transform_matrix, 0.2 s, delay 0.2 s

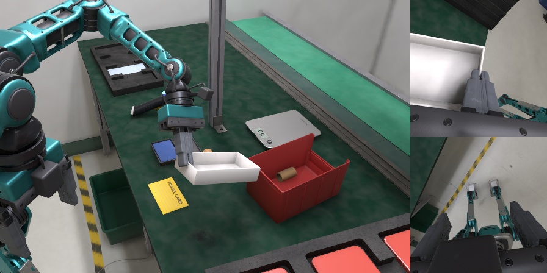R 347 5 1102, 0 0 -100, 0 -100 0, 94. L 422 328 985, 39 -64 -66, -60 -72 35, 2. Camera 701 -245 1533, -30 74 -60, 93 38 0
right matrix: 1.000 -0.001 0.001 0.347 -0.001 -1.000 0.000 0.005 0.001 0.000 -1.000 1.102; gripper: 0.094
left matrix: 0.699 -0.601 0.388 0.422 -0.264 -0.721 -0.641 0.328 0.665 0.346 -0.662 0.985; gripper: 0.002

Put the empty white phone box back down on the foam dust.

right matrix: 1.000 -0.001 0.002 0.347 -0.001 -1.000 0.000 0.006 0.002 0.000 -1.000 1.102
left matrix: 0.609 -0.696 0.379 0.402 -0.498 -0.708 -0.500 0.319 0.617 0.116 -0.778 0.894; gripper: 0.000
